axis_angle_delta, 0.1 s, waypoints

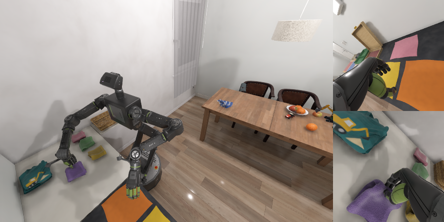R 534 -169 822, 3 20 -98, -9 -98 -20, 8, tips 16 38 122, 21 61 125, 4 62 125, -13 58 122, -28 59 109. L 408 460 961, 13 7 -99, -85 -50 -14, 51, tips 15 -14 124, 21 -80 125, 4 -80 125, -13 -80 122, -28 -82 110. Base. Camera 559 836 1774, -67 -47 -58, -55 83 -4

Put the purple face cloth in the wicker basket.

right position: -0.3 0.8 5.4; rotation: 0.54 0.01 0.84 4.8; gripper: 0.0; thumb: 0.1 1.5 -0.6; index: -0.1 -1.0 -0.3; middle: 0.0 -0.5 -0.2; ring: 0.0 0.1 0.0; little: 0.0 0.0 0.0
left position: 0.0 0.0 0.0; gripper: 5.2; thumb: 0.0 0.0 0.0; index: 0.0 0.0 0.0; middle: 0.0 0.0 0.0; ring: 0.0 0.0 0.0; little: 0.0 0.1 0.0
base: 0.0 0.0 0.0
